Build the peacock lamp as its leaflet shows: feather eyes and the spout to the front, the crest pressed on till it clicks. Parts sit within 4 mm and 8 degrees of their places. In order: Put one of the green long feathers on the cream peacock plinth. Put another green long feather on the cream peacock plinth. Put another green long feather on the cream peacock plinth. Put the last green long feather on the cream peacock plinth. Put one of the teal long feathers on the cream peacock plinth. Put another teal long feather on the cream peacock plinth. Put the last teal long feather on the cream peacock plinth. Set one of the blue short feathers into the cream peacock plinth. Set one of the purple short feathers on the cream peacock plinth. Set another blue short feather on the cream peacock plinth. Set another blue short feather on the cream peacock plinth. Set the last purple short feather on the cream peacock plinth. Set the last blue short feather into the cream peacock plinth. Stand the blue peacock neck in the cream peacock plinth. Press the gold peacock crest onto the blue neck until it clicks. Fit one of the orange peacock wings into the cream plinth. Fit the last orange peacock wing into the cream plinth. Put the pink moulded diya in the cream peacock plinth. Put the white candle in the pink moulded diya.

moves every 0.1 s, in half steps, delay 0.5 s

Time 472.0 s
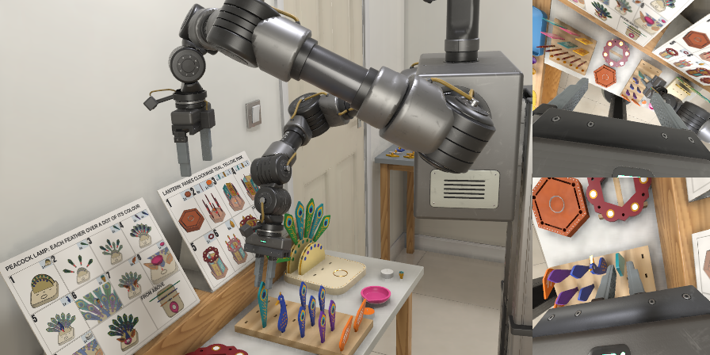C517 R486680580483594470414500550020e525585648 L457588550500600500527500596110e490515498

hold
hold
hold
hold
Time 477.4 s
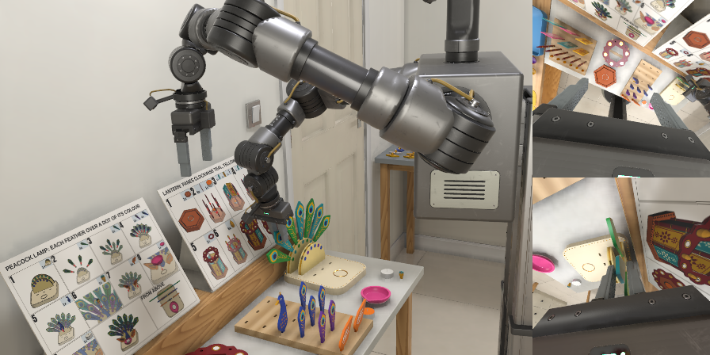C517 R500673647521594528419501559020e524569653 L457587550500600500527500596110e490515498

R535500410493496504500e492496485
R545530405491494503500
R549540404490494505500
R550548406493494504500
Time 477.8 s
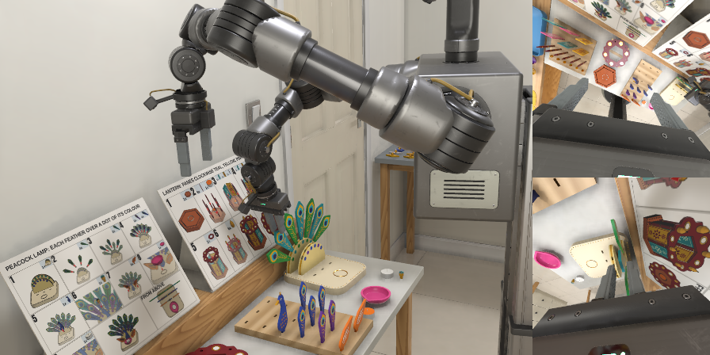C517 R498662641520594527419500558020e522559650 L457588550500600500527500596110e490515498

R550546408493496504500
R548546408493496504500
R548544408492496506500
R548542408492494506500e486546448
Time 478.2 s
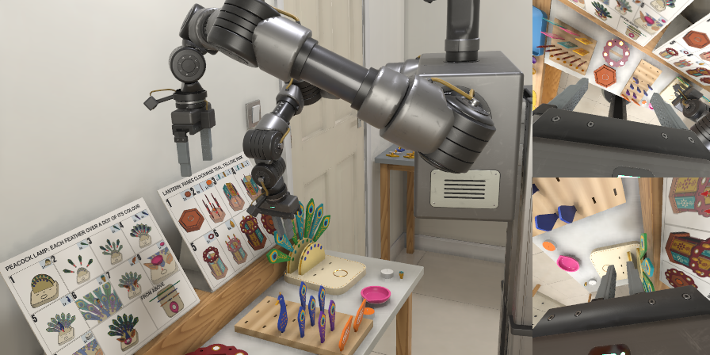C517 R506665623516596523417500555020e521561647 L457587550500600500527500596110e490515498

R546536415493494504500e487536450
R536526434495496503500
R527518452495498503500
R516510475
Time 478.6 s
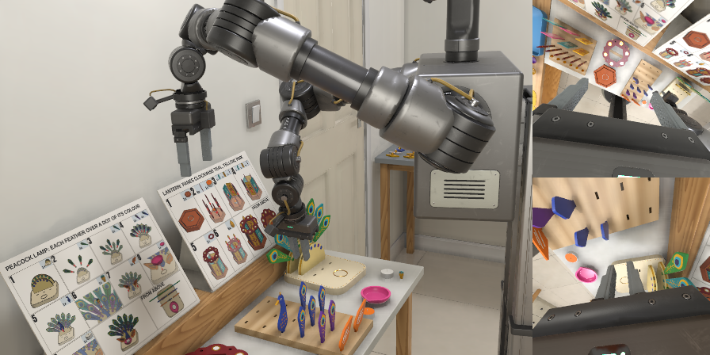C517 R515674605512597519415500553020e518571639 L457587550500600500527500596110e490515498

R507504492
hold
hold
hold
